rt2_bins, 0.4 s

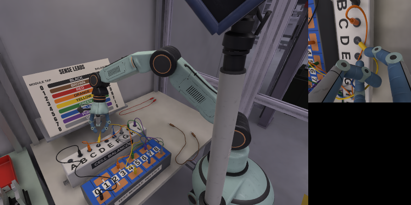R 466 339 165, -27 30 -92, 77 -50 -39, 28, tips 0 28 102, 16 9 147, -16 10 146. Base. Camera -166 573 742, 61 -58 -54, -68 -73 3

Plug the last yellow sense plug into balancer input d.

0 129 128 127 130 129 126 205 128 128 128 128 128 128 128 128 128 128 128 128
